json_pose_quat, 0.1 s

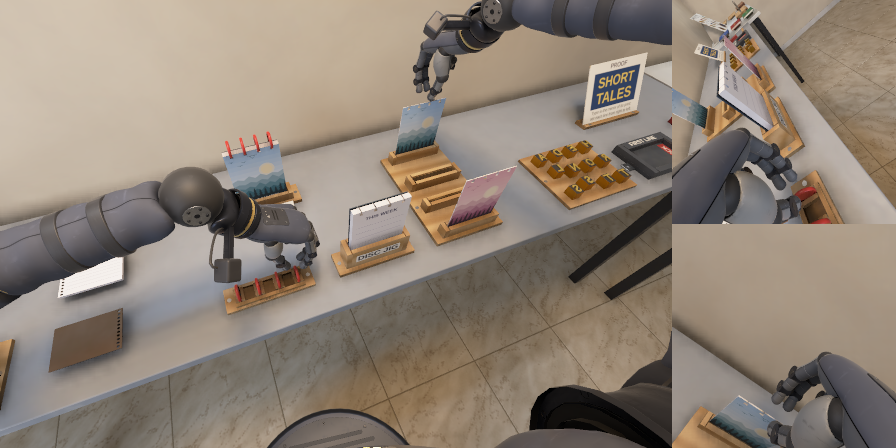R 690 -322 192, 3 1 -100, 99 16 4, 16, tips 14 31 124, 24 62 125, 6 63 125, -10 41 66, -21 40 59. L 420 -1 65, 0 0 -100, -16 99 0, 13, tips 15 -32 125, 24 -60 125, 6 -60 125, -10 -40 66, -21 -40 59. Base. Camera 123 -15 555, 59 -12 -80, -20 -98 0
{"right": {"position": [0.690, -0.322, 0.192], "rotation": [0.010, 0.648, 0.761, 0.015], "gripper": 0.016, "thumb": [0.014, 0.031, 0.124], "index": [0.024, 0.062, 0.125], "middle": [0.006, 0.063, 0.125], "ring": [-0.010, 0.041, 0.066], "little": [-0.021, 0.040, 0.059]}, "left": {"position": [0.420, -0.001, 0.065], "rotation": [0.002, -0.082, 0.997, 0.002], "gripper": 0.013, "thumb": [0.015, -0.032, 0.125], "index": [0.024, -0.060, 0.125], "middle": [0.006, -0.060, 0.125], "ring": [-0.010, -0.040, 0.066], "little": [-0.021, -0.040, 0.059]}, "base": [0.000, 0.000, 0.000]}

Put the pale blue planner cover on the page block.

{"right": {"position": [0.697, -0.327, 0.172], "rotation": [0.013, 0.648, 0.761, 0.016], "thumb": [0.015, 0.032, 0.124]}, "left": {"position": [0.419, -0.001, 0.065], "gripper": 0.012, "thumb": [0.015, -0.033, 0.125], "index": [0.024, -0.060, 0.126], "middle": [0.006, -0.060, 0.126]}}
